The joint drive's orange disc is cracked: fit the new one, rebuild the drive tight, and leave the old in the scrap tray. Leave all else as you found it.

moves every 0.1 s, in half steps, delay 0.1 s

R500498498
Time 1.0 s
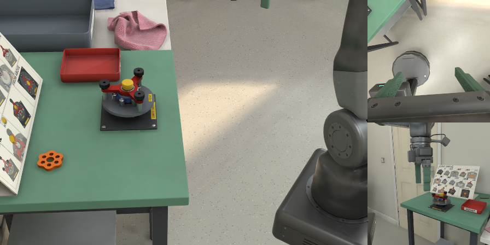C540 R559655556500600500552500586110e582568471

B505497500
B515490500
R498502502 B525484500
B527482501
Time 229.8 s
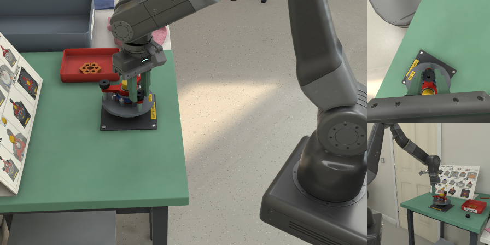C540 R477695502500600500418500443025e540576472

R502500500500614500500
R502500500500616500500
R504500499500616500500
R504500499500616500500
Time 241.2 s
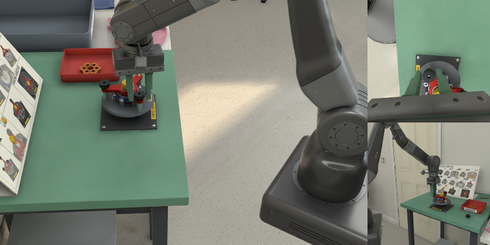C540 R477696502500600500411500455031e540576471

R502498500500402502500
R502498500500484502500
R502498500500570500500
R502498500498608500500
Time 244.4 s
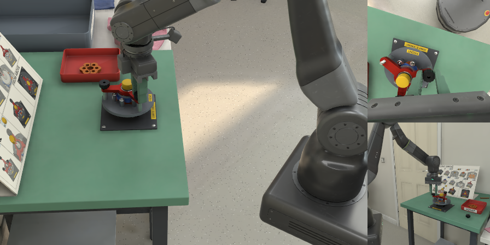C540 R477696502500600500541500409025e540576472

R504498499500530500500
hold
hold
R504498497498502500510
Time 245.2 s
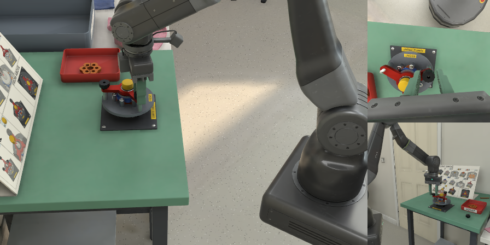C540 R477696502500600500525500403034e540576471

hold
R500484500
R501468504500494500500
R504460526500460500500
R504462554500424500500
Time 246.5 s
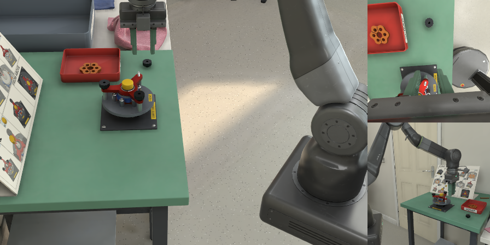C540 R477687542500600499598500520034e537581489

R503532589502392500500
R502552579502394500500
R503570558502396500500
R503580536502402500500
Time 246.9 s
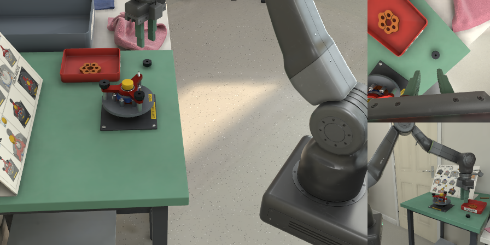C540 R477695562500600500553500585034e531590502

R500568516500422500500
R501548504500446500500
R502522498502472502500
R502506498
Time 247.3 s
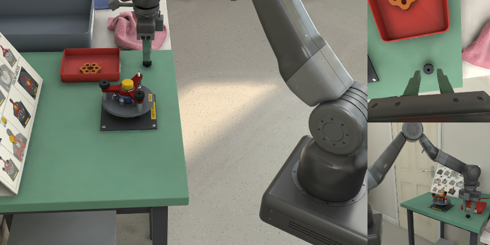C540 R478710567500600499493501600034e526598509

hold
R500498498500500500500
R500498498
R500502498
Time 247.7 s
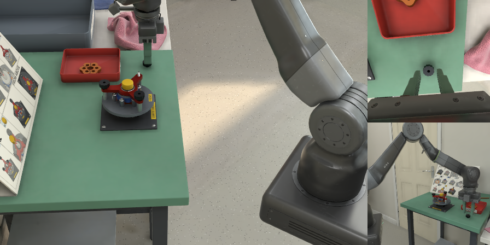C540 R478710567500600500492500600034e526598509

R500508500
R500520500
R500528498
R502520498
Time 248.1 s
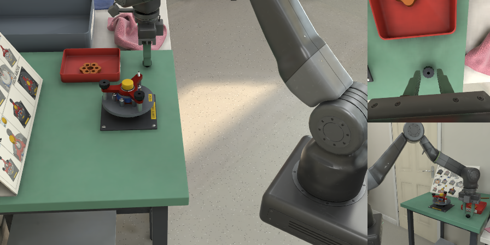C540 R477714567500600500492500600034e524600510

hold
hold
R502498498500500500485
R500498498
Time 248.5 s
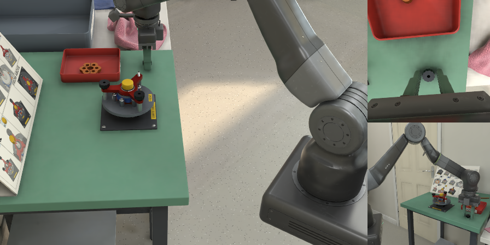C540 R477716567500600500492500600034e524600510

hold
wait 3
R502498500500500500494
hold
hold
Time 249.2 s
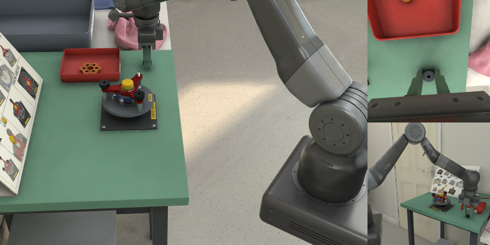C540 R477715567500600500492500600025e524600510

hold
R502492498
R502482498500496500500
R500456498500470500500
R499430496500440500500
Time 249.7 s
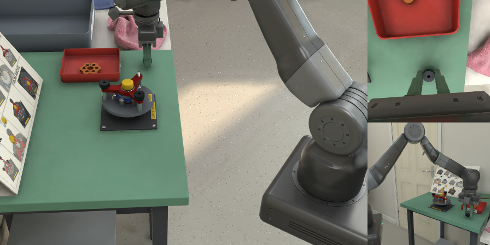C540 R477711567500600500482500598025e525598509

R502410488500420500500
R502404473500410500500
R498416448500406500500
R495436422500406500500
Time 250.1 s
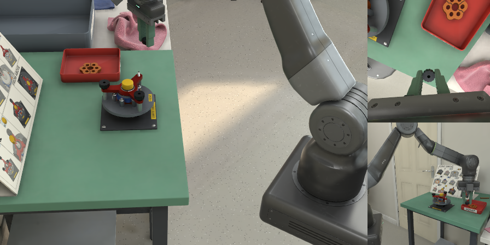C540 R477693563500600500431500573025e531591504

R494462406500406500500
R495482398500404500500
R494494394500404500500
R495500398500408500500
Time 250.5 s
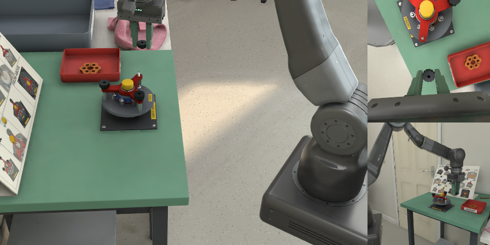C540 R476686542500600500400500508025e536582491

R498516421498420500500
R499530450498438500500
R498524476498466500500
R501510492500490500500
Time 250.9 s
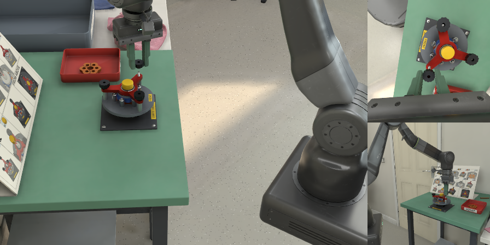C540 R475691527500600500411500455025e537580483

R504502499
hold
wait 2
R502500500
R502502500
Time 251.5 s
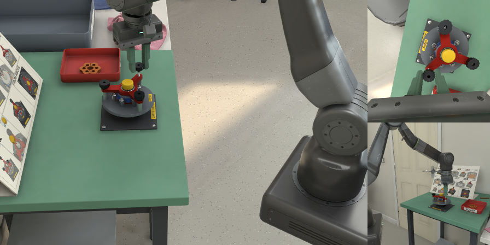C540 R475691526500600500412500453025e537580482

R502504500500488500500
R502506500500468500500
R502510500500456500500
R502510500500452500500
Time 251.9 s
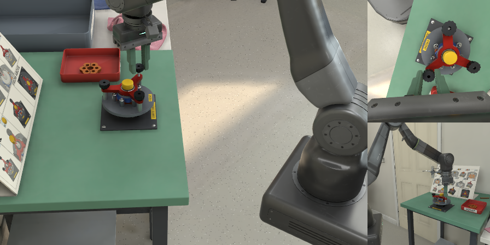C540 R475693527500600500418500443025e536580483

R502508500500456502500
R502504500500474502500
R502500500500492500500
hold
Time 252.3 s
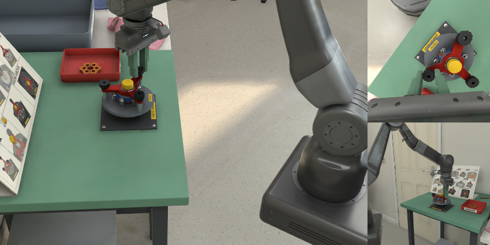C540 R475694526500600500437500422025e536581483

hold
R502500500500548500500
R502500500500596500500
R502500500500614500500
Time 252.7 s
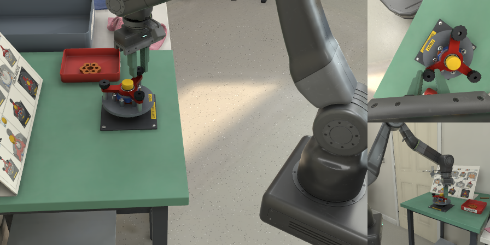C540 R475694526500600500420500440025e536581483

R502500500500616500500
R502500500500614500500
R502500500500614500500
R502500500500614500500
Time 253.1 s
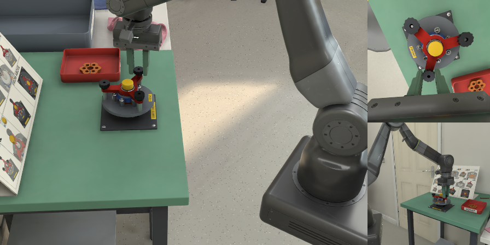C540 R475694526500600500406500534025e535581483

R502500500500616500500
R502500500500616500500
R502500500500614500500
R504500499500614500500
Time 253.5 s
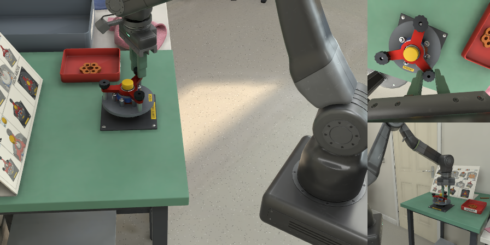C540 R475695527500600500467500594025e535581483

R504500499500616500500
R504500499500616500500
R504500499500616500500
R504500499500616500500
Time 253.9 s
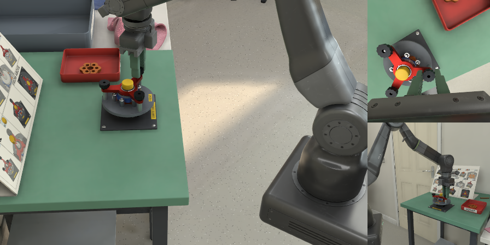C540 R475695527500600500543500590025e535581483

R502500500500614500500
R502500500500614500500
R502500500500616500500
R502500500500616500500
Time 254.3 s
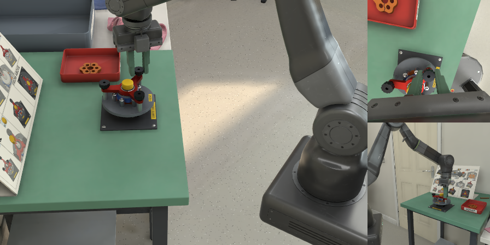C540 R475695527500600500597500524025e535581483

R502500500500614500500
R502500500500614500500
R502500500500616500500
R502500500500616500500
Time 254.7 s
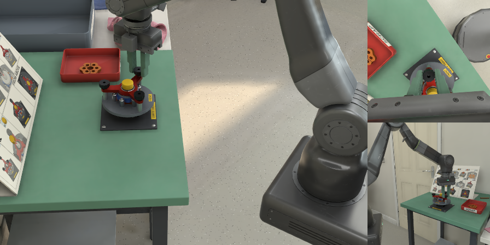C540 R475695527500600500580500440025e535581483

R502500500500614500510
R502500500500614500507
R502500500500600500500
R502500500500518500500
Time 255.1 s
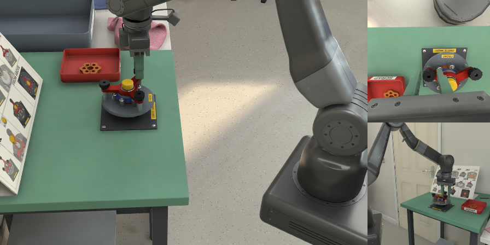C540 R475695527500600500506500400035e535581483

R502498498500430500500
R502498498500392500500
R502498500500384500500
R502500500500384500500
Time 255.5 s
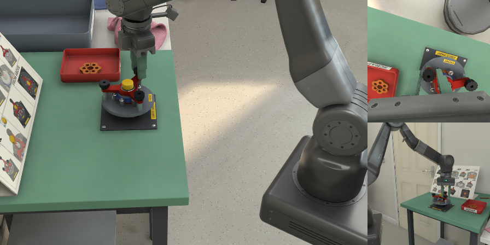C540 R475695527500600500562500422032e535581483

R502500500500384502500
R502498500500386502500
R502498500500386500500
R502498500500384500500
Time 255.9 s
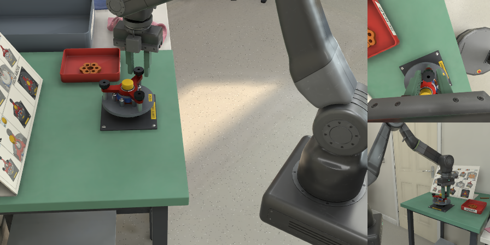C540 R475695527500600500600500498032e535581483

R502498500500384500500
R502498500500386500500
R502500498500386500500
R502500498500384500500
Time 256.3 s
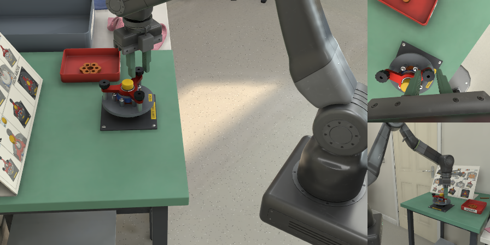C540 R475695527500600500573500569032e535581483

R502498500500384500500
R502498500500386500500
R502498500500386502500
R502500500500384502500
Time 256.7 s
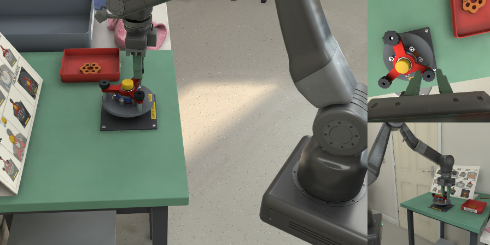C540 R475695527500600499481501598032e535581483

R502498500502384500500
R500498500502386500500
R500498498500386500500
R502500500500386500500
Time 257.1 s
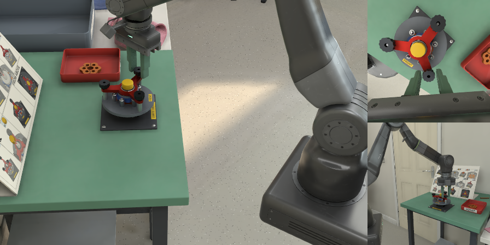C540 R475695527500600500418500557032e535581483

R502500500500384500500
R502498500500384500500
R502498500500386500489
R502498500500386502500
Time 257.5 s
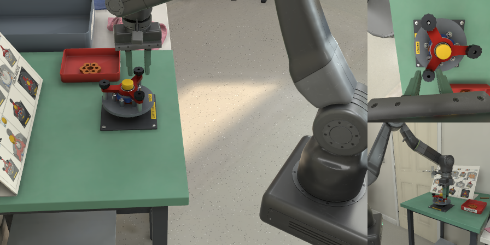C540 R475695527500600500407500462032e535581483

R502498498500400502500
R502498498500482500500
R504498499500570500500
R504498499500610500500
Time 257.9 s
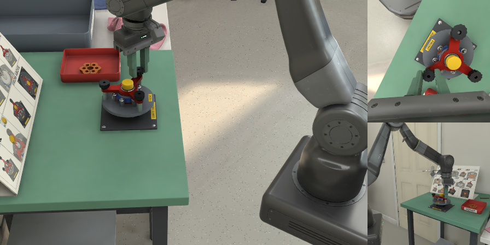C540 R475695527500600500420500440025e535581483

R504498499500616500495
R502498498500616500500
R502498498500616500500
R502498498500616500500
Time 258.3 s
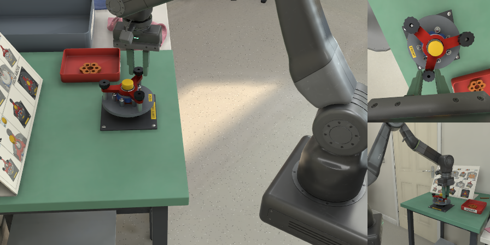C540 R475695527500600500406500534025e535581483

R502498500498614500500
R502498500498614500500
R502498500500616500500
R502498500500616500500
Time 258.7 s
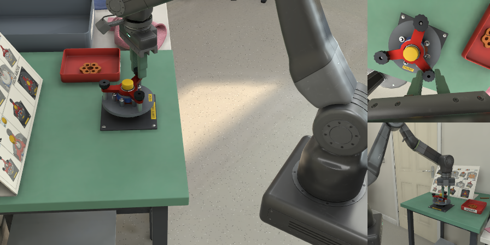C540 R475695527500600500457500590025e535581483

R502498500500616500500
R502498500500616500500
R502498500500614500500
R502498500500614500500
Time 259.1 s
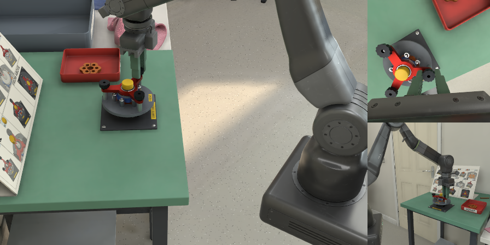C540 R475695526500600500543500590025e535581483

R502498500500616500500
R502498500500616500500
R502498500500614500500
R502498500500614500500
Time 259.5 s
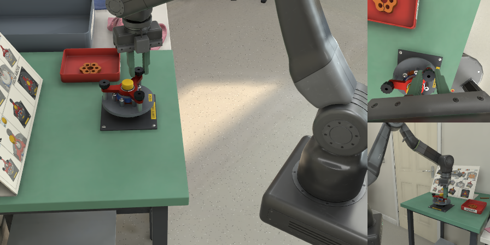C540 R475695526500600500597500524025e535581483

R502498500500616500500
R502498500500616500500
R502498500500614500500
R502498500500614500500
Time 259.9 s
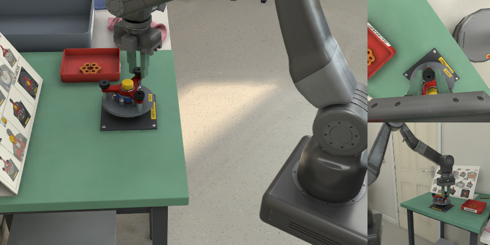C540 R475695526500600500580500440025e535581483

R502498500500616500500
R504498499500616500500
R504498499500608500510
R504498499500566500507
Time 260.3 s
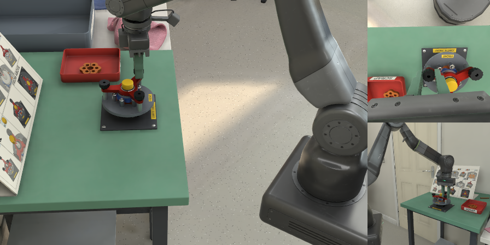C540 R475695527500600500505500400025e535581483

R504498499500522500500
hold
hold
hold
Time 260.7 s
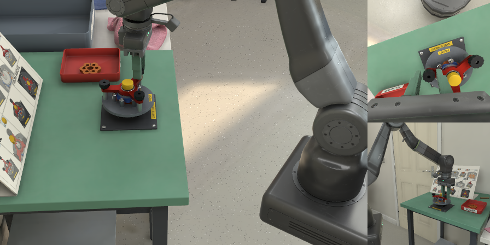C540 R475695527500600500486500401032e535581483

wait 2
R502498500500450500500
R502498500500402500500
R502500500500386500500
R502500498500384500500
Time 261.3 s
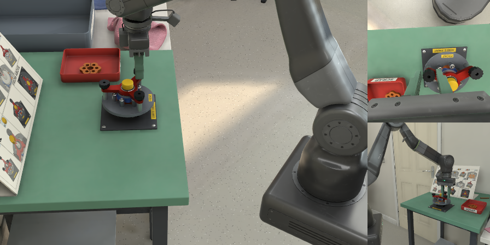C540 R475695527500600500523500403032e535581483

R502498498500386500500
R500498500500386502500
R502498500500384500500
R502498500500384500500
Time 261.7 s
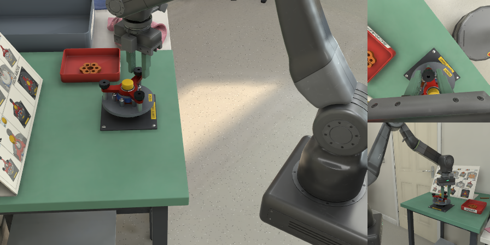C540 R475695526500600500590500456032e535581483

R500498500500386500500
R502500500500386500500
R502500500500384500500
R502498500500384500500
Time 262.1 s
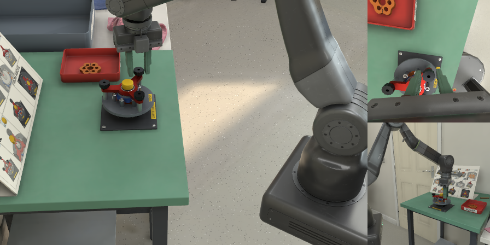C540 R475695527500600500591500542032e535581483

R502498500500386500500
R502498498500386500500
R502498500500386500500
R502498500500384500500
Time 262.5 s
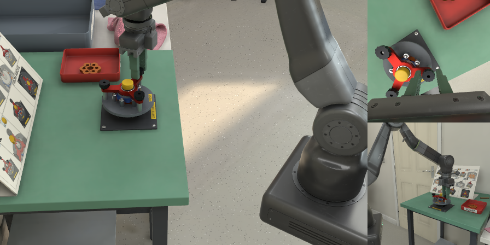C540 R475695527500600500525500597032e535581483

R502500500500384500500
R502500498500386500500
R502498500500386500500
R502498500500384502500
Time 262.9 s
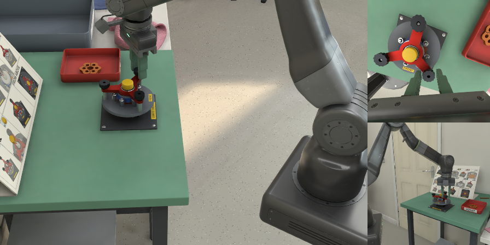C540 R475695527500600500441500581032e535581483

R502498500500384502500
R502498500502386500500
R502498500502386500500
R502500498500384500489
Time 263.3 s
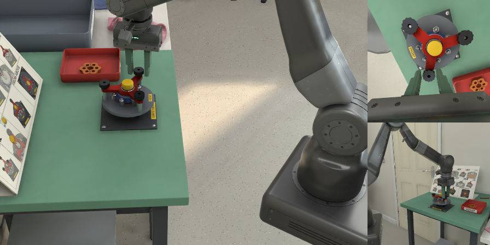C540 R475695527500600500400500505032e535581483

R502500500500384500500
R502498500500402500500
R502498500500484500500
R502498500500570502500
